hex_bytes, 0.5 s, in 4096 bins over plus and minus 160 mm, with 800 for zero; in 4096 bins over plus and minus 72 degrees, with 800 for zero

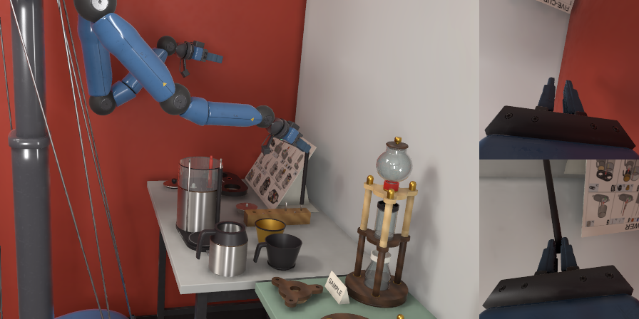R 265 494 1925, 72 54 42, -51 0 86, 13. L -72 235 2248, 85 21 48, -49 0 87, 20. Base. Camera 781, 2 28 96, 100 -7 0

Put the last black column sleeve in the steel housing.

5B68DB5327A07FB7C4FFF800800800800800800C9E800800800
